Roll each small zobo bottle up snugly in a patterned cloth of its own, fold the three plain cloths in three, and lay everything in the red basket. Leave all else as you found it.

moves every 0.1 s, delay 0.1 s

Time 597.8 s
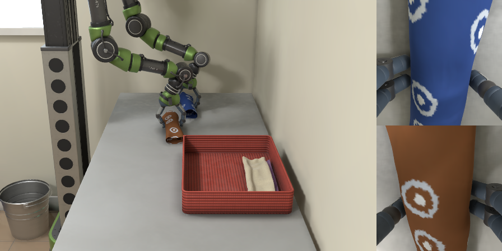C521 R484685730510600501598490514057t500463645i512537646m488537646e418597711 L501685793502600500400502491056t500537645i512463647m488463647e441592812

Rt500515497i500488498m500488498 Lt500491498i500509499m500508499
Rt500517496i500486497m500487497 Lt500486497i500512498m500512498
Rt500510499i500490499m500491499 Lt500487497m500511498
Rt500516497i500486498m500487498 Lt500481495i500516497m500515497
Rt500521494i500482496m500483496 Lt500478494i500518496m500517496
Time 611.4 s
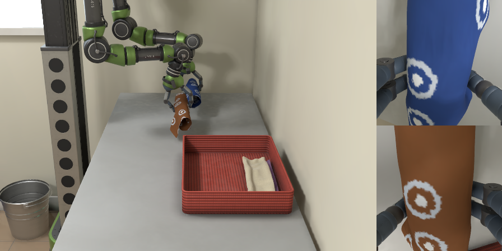C521 R495664729531595503595469508051t500466645i512535647m488534646e411597709 L507666797528596502404528493053t500534645i512464647m488464647e424596816

R523482497500502495500 L519481503501502494500
R523483497500502495500 L520482503501502495500
R525485497500502496500 L521482503500502495500
R525486497500503496500 L522483503500502496500
R526488497500503497500 L522485503500502496500
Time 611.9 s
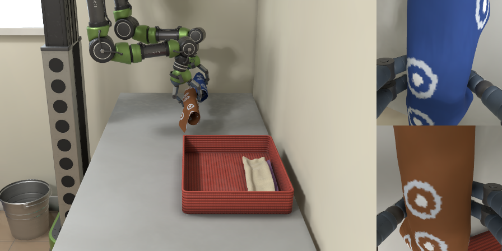C521 R505657728537593502593463505051t500466645i512535647m488534646e416597710 L515659798535594502406535496053t500534645i512464647m488464647e427596816

R525489497500503497500 L522485503500502497500
R523490497 L520487503500502498500
R520492498500502498500 L517489503500502498500
R516493498 L513491502
R511496499 L509493501
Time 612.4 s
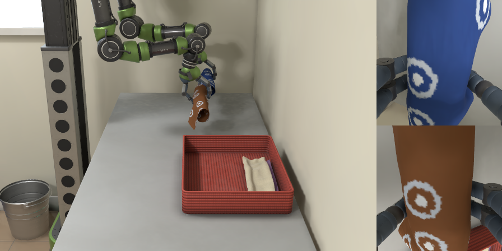C521 R515654726540592501592460502051t500466645i512535647m488534646e424596711 L524654800538592501408538498053t500534645i512464647m488464647e434594815

R506497499
hold
hold
L499498500
hold
hold
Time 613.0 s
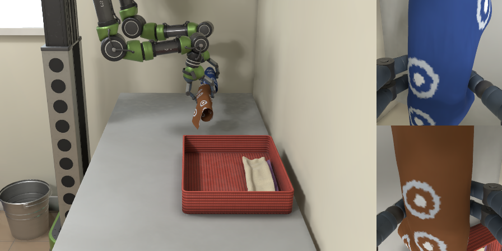C521 R519653726540591500591460501051t500466645i512535647m488534646e427596712 L527653800539592500408539499053t500534645i512464647m488464647e436594815

hold
hold
hold
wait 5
R504495500500500499500 L502497500
R510493499 L506497500
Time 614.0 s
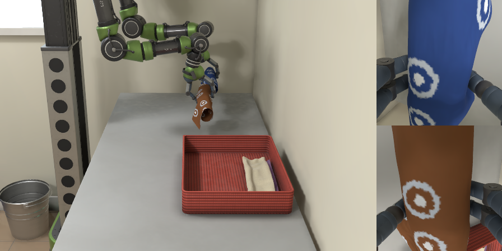C521 R519653726540591500591460501051t500466645i512535647m488534646e427596712 L527653800539592500408539499053t500534645i512464647m488464647e436594815

R518490499500500498500 L510495501
R523488498 L513495501
R526487498500500498500 L515494501
R526486498500500498500 L515495500
R524488499500500498500 L513495500
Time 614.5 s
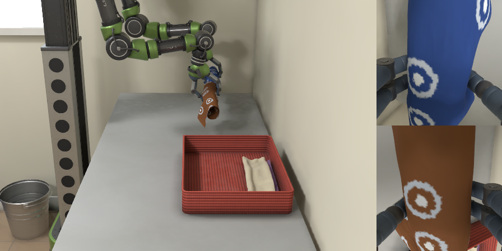C521 R526650726542591500591458501051t500466645i512535647m488534646e433595712 L531652800539592500408539499053t500534645i512464647m488464647e440593815

R520489499 L510495500
R512492499 L506496501
hold
R501497500500500499500 L500497500
hold
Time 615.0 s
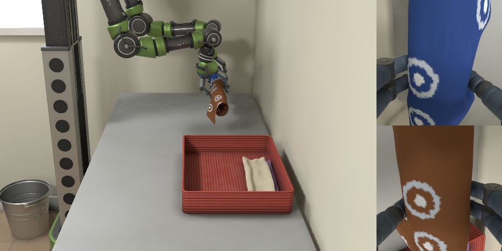C521 R534647725543590500590457501051t500466645i512535647m488534646e439593713 L536651800539592500408539499053t500534645i512464647m488464647e444591814

hold
hold
hold
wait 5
B500499500
B500498500
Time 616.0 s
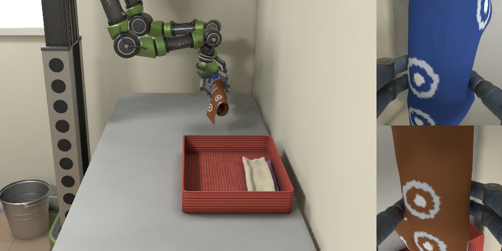C521 R534647725544590501590456501051t500466645i512535647m488534646e439593713 L536651800539592500408539499053t500534645i512464647m488464647e444591814

B500496500
B500495500
B501494500
B501493500
B501492500
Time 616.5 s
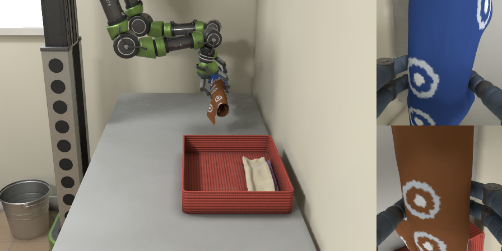C521 R534647723544590500590456501051t500466645i512535647m488534646e439593711 L536651798539592500408539499053t500534645i512464647m488464647e444591812

B500492500
B500491500
B500490500
B501490500
B501490500
